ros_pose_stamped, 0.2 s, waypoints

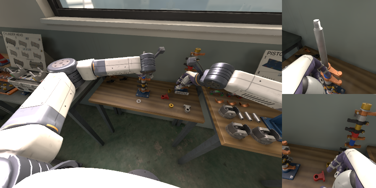R 581 -102 223, 10 49 -87, 98 -18 1, 21, tips 15 22 125, 15 72 126, 6 44 74, -10 40 66, -21 39 60. L 648 79 219, 38 -32 -87, -64 -77 0, 25, tips 15 -19 124, 16 -74 126, 6 -44 74, -10 -40 66, -22 -39 60. Base. Head 12 46. Camera 129 17 580, 68 15 -72, 21 -98 0
right_pose: {position: {x: 0.5809, y: -0.1023, z: 0.2229}, orientation: {x: -0.741, y: -0.620, z: -0.201, w: 0.163}}
right_gripper: {position: 0.0209}
right_thumb: {thumb_x: 0.0149, thumb_y: 0.0217, thumb_z: 0.1248}
right_index: {index_x: 0.0154, index_y: 0.0716, index_z: 0.1255}
right_middle: {middle_x: 0.0065, middle_y: 0.0437, middle_z: 0.0742}
right_ring: {ring_x: -0.0100, ring_y: 0.0401, ring_z: 0.0659}
right_little: {little_x: -0.0211, little_y: 0.0387, little_z: 0.0596}
left_pose: {position: {x: 0.6479, y: 0.0790, z: 0.2187}, orientation: {x: 0.909, y: -0.328, z: 0.243, w: 0.088}}
left_gripper: {position: 0.0248}
left_thumb: {thumb_x: 0.0151, thumb_y: -0.0192, thumb_z: 0.1243}
left_index: {index_x: 0.0156, index_y: -0.0744, index_z: 0.1256}
left_middle: {middle_x: 0.0063, middle_y: -0.0435, middle_z: 0.0741}
left_ring: {ring_x: -0.0103, ring_y: -0.0401, ring_z: 0.0658}
left_little: {little_x: -0.0217, little_y: -0.0394, little_z: 0.0596}
base: {forward: 0.0000, left: 0.0000, turn_left: 0.000}
head: {pan: 0.213, tilt: 0.803}

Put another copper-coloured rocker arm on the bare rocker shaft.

right_pose: {position: {x: 0.5909, y: -0.0984, z: 0.2059}, orientation: {x: -0.767, y: -0.587, z: -0.208, w: 0.154}}
right_gripper: {position: 0.0429}
right_thumb: {thumb_x: 0.0149, thumb_y: 0.0057, thumb_z: 0.1248}
right_index: {index_x: 0.0154, index_y: 0.0876, index_z: 0.1255}
right_middle: {middle_x: 0.0064, middle_y: 0.0437, middle_z: 0.0744}
right_ring: {ring_x: -0.0100, ring_y: 0.0401, ring_z: 0.0658}
right_little: {little_x: -0.0208, little_y: 0.0387, little_z: 0.0596}
left_pose: {position: {x: 0.6425, y: 0.0850, z: 0.2347}, orientation: {x: 0.909, y: -0.328, z: 0.243, w: 0.088}}
left_gripper: {position: 0.0243}
left_thumb: {thumb_x: 0.0155, thumb_y: -0.0190, thumb_z: 0.1243}
left_index: {index_x: 0.0146, index_y: -0.0744, index_z: 0.1256}
left_middle: {middle_x: 0.0063, middle_y: -0.0436, middle_z: 0.0743}
left_ring: {ring_x: -0.0104, ring_y: -0.0401, ring_z: 0.0648}
left_little: {little_x: -0.0210, little_y: -0.0392, little_z: 0.0590}
base: {forward: 0.0000, left: -0.0002, turn_left: 0.000}
head: {pan: 0.215, tilt: 0.803}
